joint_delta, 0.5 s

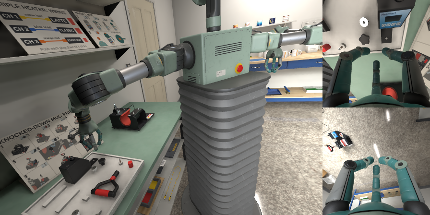R joints 92 129 -87 121 -128 117 136, 104 -587 1095, 0 0 -100, 100 -6 0, 14, tips 0 -15 147, 13 8 146, -13 7 146. L joints 102 111 -122 96 -120 83 32, 183 656 941, 0 0 -100, 35 94 0, 33, tips 0 24 146, 21 -13 147, -22 -12 147. Torso joints 488. Base. Camera -588 534 1372, 87 -32 -38, -39 -91 -15

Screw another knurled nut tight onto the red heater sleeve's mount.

R501500497500499498501501t500500500i500501500m500501500 L574587462430465516788500t500500500i500500500m500501500 T502 B500500500
